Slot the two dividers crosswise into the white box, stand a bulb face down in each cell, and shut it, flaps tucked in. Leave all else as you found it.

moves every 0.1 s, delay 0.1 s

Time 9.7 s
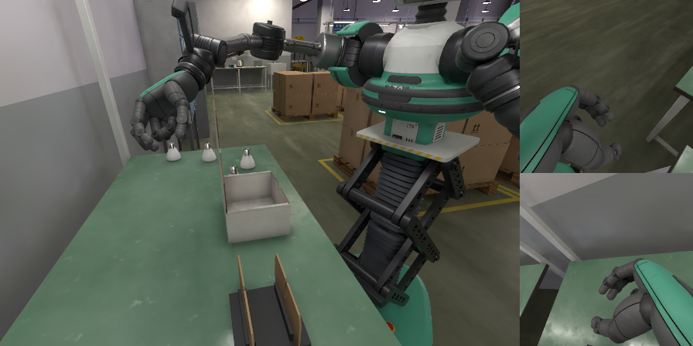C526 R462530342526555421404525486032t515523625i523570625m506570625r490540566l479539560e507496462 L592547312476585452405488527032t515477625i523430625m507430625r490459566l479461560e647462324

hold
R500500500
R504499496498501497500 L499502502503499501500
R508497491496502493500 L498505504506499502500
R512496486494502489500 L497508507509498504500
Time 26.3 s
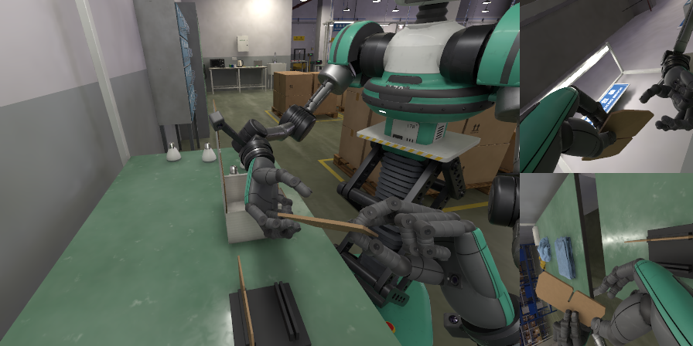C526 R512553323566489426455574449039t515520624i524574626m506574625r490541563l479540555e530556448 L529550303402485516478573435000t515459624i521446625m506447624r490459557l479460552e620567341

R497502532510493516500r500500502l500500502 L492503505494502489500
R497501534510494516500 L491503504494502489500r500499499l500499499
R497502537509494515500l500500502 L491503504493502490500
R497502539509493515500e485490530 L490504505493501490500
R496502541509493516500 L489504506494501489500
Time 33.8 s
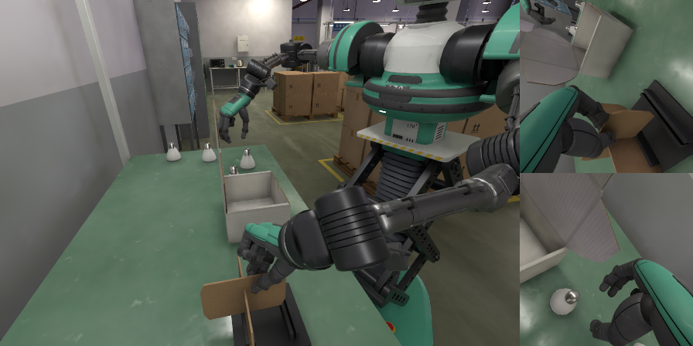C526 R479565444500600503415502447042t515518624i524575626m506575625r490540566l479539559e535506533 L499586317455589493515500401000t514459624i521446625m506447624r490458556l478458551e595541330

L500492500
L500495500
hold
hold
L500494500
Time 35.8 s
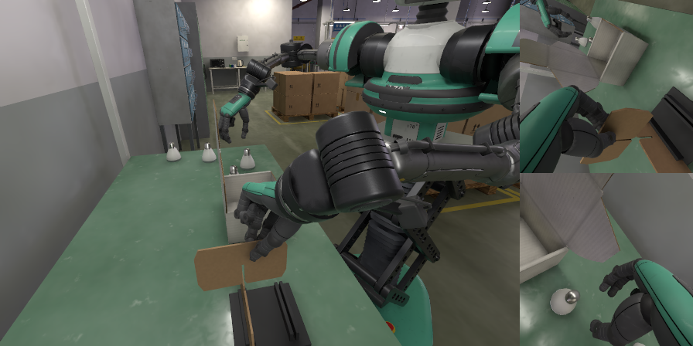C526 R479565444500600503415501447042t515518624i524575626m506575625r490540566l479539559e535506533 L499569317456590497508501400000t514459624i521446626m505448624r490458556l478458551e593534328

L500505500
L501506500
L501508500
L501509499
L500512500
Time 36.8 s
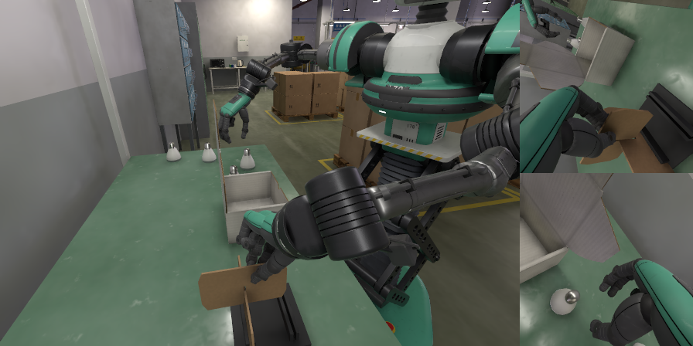C526 R479565444500600503415501447042t515518624i524575626m506575625r490540566l479539559e535506533 L499581317456590499506501400000t513459624i521446626m504448624r490458556l478458551e591535330

L501507500t502472487m502514491
hold
hold
hold
L498501500500499497500m499513492
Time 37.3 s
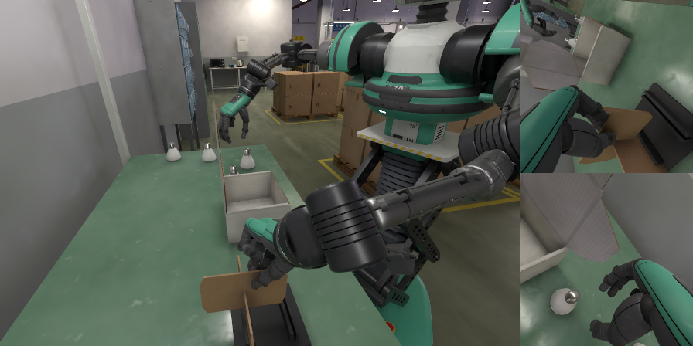C526 R479565445500600503415501447042t515518624i524575626m506575625r490540566l479539559e535506533 L499583317456590498506501400000t513459624i521446626m506448624r490458556l478458551e591536331

L497502500500498495500
L498504500500498496500m498512493
L500507500m496511494
L501508500
L501508500m499514492
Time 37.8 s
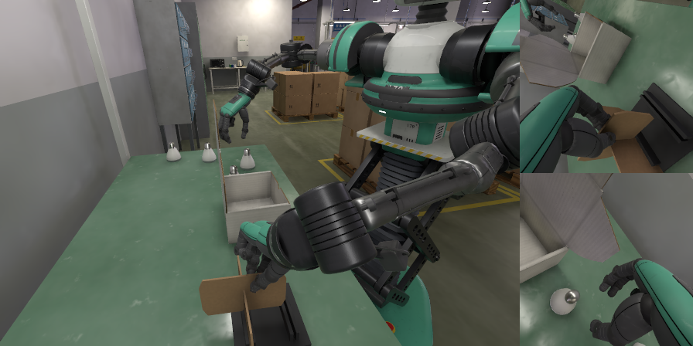C526 R479565445500600503415501447042t515518624i524575626m506575625r490540566l479539559e535506533 L499585317460592498509501400000t513459624i521447625m505447624r490458556l478458551e588533332

L500505500
hold
Lm497512494
hold
hold
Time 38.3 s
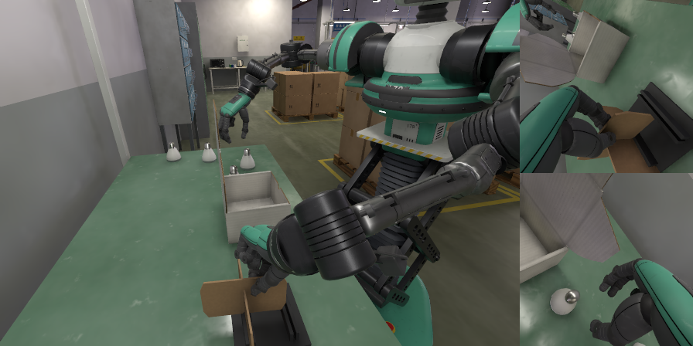C526 R479565445500600503415501447042t515518624i524575626m506575625r490540566l479539559e535506533 L499586317460592498509501400000t513459624i521447625m506447624r490458556l478458551e587533333

L500499500m500514491
L500496500
L500493500
L500492501
Lm498513493
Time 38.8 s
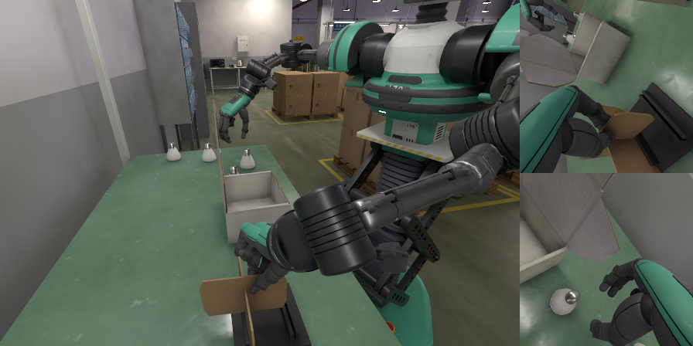C526 R479565444500600503415502447042t515518624i524575626m506575625r490540566l479539559e535506533 L499585317461592498509501400000t513459624i521447625m507447624r490458556l478458551e588533332

L500498500
hold
L500499500
hold
Lt503471486i499513494
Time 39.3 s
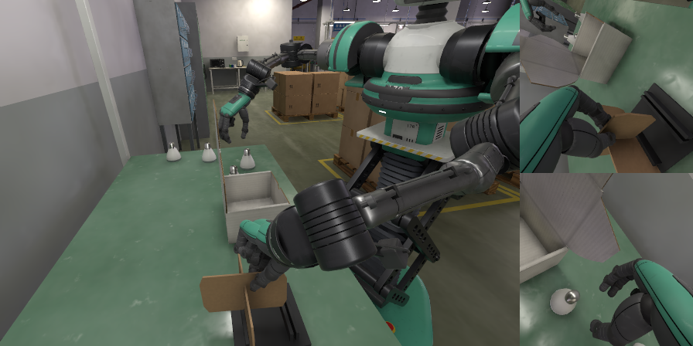C526 R479565444500600503415502447042t515518624i524575626m506575625r490540566l479539559e535506533 L498584317461592498509501400000t513459624i521447625m509447624r490458556l478458551e588533332

L501496500
L501488500
R498500502 L501481501
R494500505500500501500 L502478503
R488501510501500502500 L503480507501500500500
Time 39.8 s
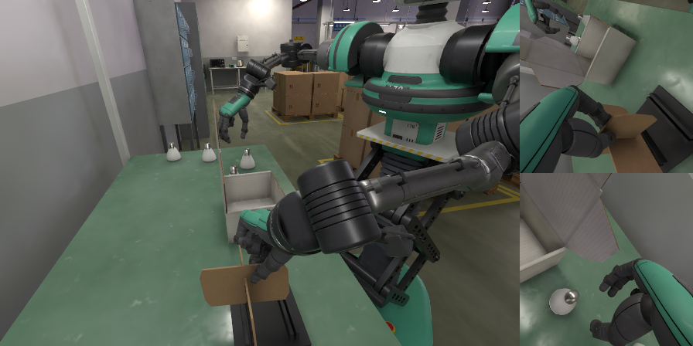C526 R478565445500600503415501447042t515518624i524575626m506575625r490540566l479539559e535506533 L499578317461592497509501400000t514459624i522448625m509447624r490458556l478458551e589533331

R479503517501500502500 L505483513e514507492
R471504523501501503500 L508484520
R464506528502501504500 L512483527
R460507531503500504500 L513481533t504471486m496514492
R459508532504500505500 L513482538
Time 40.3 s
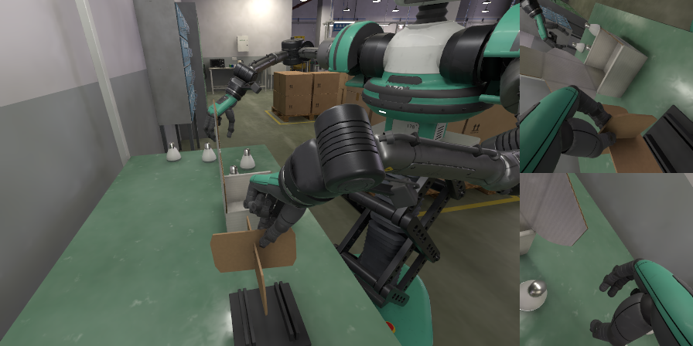C526 R464567457494600506415498448042t515518624i524575626m506575625r490540566l479539559e536503534 L503569327460592498509501400000t514459624i522448625m509447624r490458556l478458551e597538327

R459509532504500506500 L513484541
R458510531505500506500 L512485544
R458510531505500506500 L510486547
R458510531505500506500 L507488549
R459511531506500507500 L505491550
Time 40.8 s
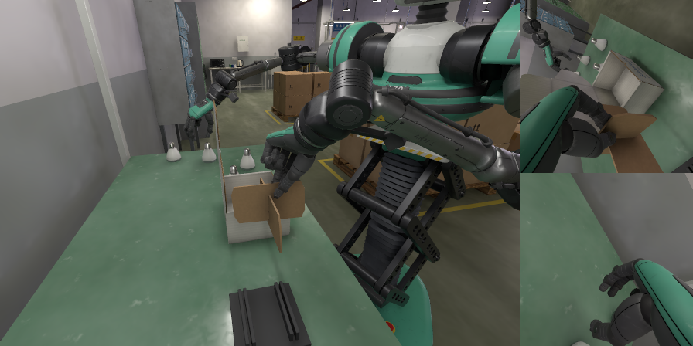C526 R441572474485598514415495448042t515518624i524575626m506575625r490540566l479539559e534509533 L510561350460592497509501400000t514459624i522448625m509447624r490458556l478458551e604545327

R459511531506500508500 L502493552
R459510531506500508500e489518488 L498495552
R458510531505500508500 L493497551
R459509530505501509500 L489499548
R462510530505501509500 L486502545
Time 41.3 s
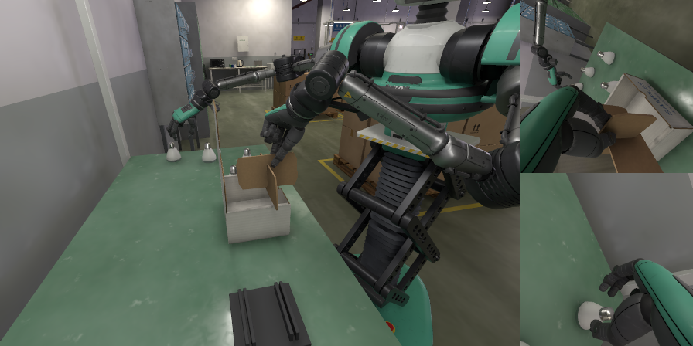C526 R418578492472593524416489447042t515518624i524575626m506575625r490540566l479539559e529519527 L509558378461592498509501400000t514459624i522448625m509447624r490458556l478458551e599549333

R466507526504501508500 L486503539t505471486m496515491
R474505519503501506500 L488502529
R483502512502501505500 L492501517
R493500505 L496501507
hold
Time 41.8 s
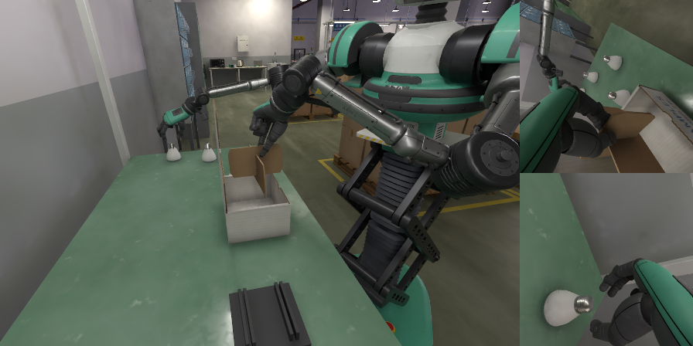C526 R404581503463588530416483448042t515518624i524575626m506575625r490540566l479539559e523528518 L502559393461592498509501400000t514459624i522447625m506447624r490458556l478458551e590548341

hold
R500499500
hold
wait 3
R500499499
hold
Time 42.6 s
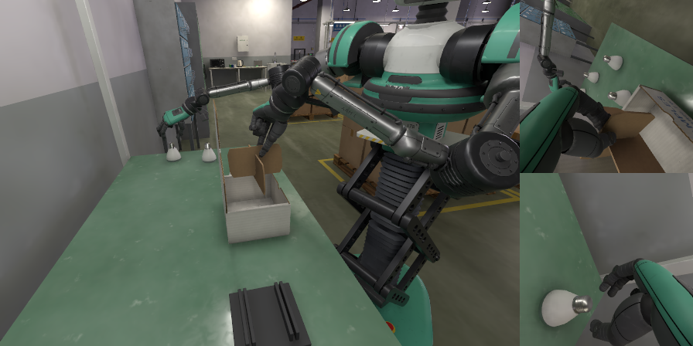C526 R404581503463588530417482448042t515518624i524575626m506575625r490540566l479539559e523528518 L502559393461592498509501400000t514459624i522447625m506447624r490458556l478458551e590548342

R500499500
hold
hold
L496506498500503502500
L491513495500505504500
L493520496500504503500
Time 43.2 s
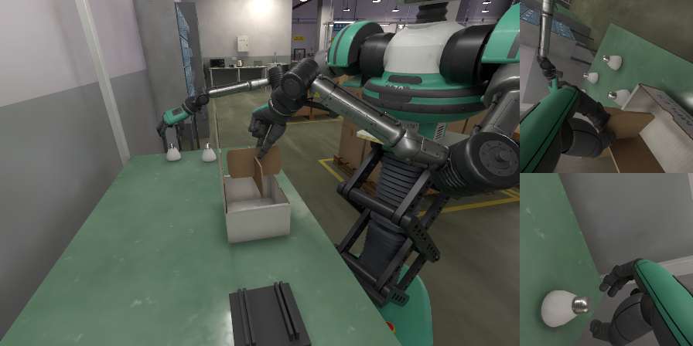C526 R404580503463588530417482448042t515518624i524575626m506575625r490540566l479539559e523528518 L501561393459591499506502400000t514459624i522447625m506447624r490458556l478458551e590549342

L497525498
L500533499
L501538500
L501539500
L500537500
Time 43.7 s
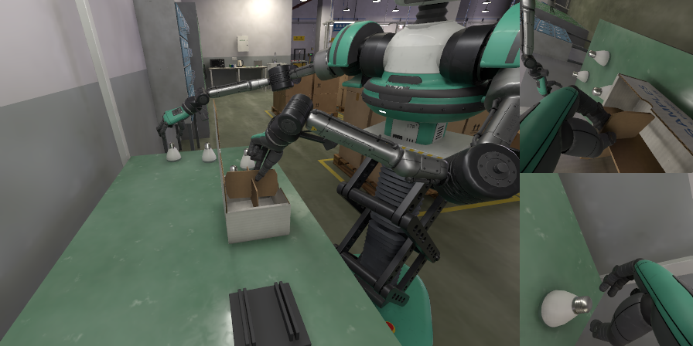C526 R404580503463588530417482448042t515518624i524575626m506575625r490540566l479539559e523528518 L500578392457590500504502400000t514459624i522447625m506447624r490458556l478458551e594554343

L500529501499498501500
L501521502499495501500
L501514502500493501500
L501513502500492500500
L500512501499492500500
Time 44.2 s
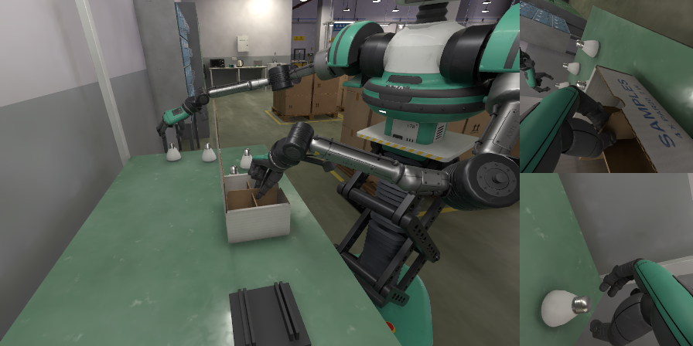C526 R404580503463588530417482448042t515518624i524575626m506575625r490540566l479539559e523528518 L500590393456590496511501401000t514459624i522447625m506447624r490458556l478458551e598559345

L500510501499493501500
L500506501500496501500
L501506500
hold
hold
R498505498t500505500i500494500m500495500 L500504500t503485495i500506498m499508496
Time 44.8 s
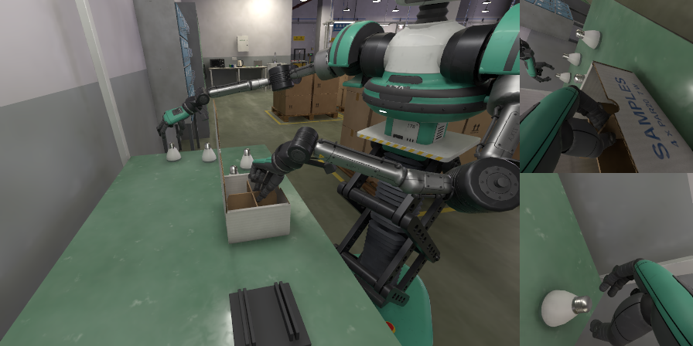C526 R404580503463588530417482448042t515518624i524575626m506575625r490540566l479539559e523528518 L500592393455589492519501402000t514459624i522448625m506447624r490458556l478458551e600561346

R496511497 Lt500499500i500500501m500501500
R496516497i500494500m500495500 L500503500t500501500i500499500m500499500
R498518498t500504500i500494500m500495500 L500502499t500501500i499498500m500498500
R499517499i500494500m500495500 L500500499t501501499i500498499m500498499
R500512501t500504500i500494500m500495500 L501497500t501502500i500497500m500497500
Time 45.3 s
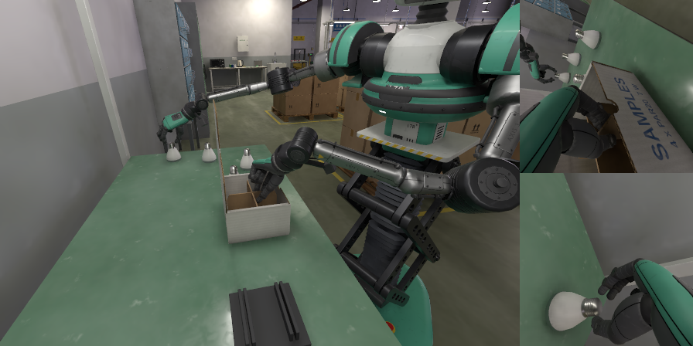C526 R403586502463588530417482448030t515524624i524568626m506569625r490540566l479539559e522531514 L500593393456589492519501402001t513462625i522446626m506446624r490458556l478458551e600561346

R501505500t500504500i500494500m500495500 L502493501t501509500i500491500m500490501r500500503l500501503
R501501500t500499500i500494500m500495500 L503488501t501510500i501490500m500490501r500501504
Ri499499499m500495500 L503481500t501507500m500493501r500502507l501502506
Rm500495500 L503475500l500501504
Rt501503500i499496499m500500499 L503475498500499499500i501499500r500500504l500500503
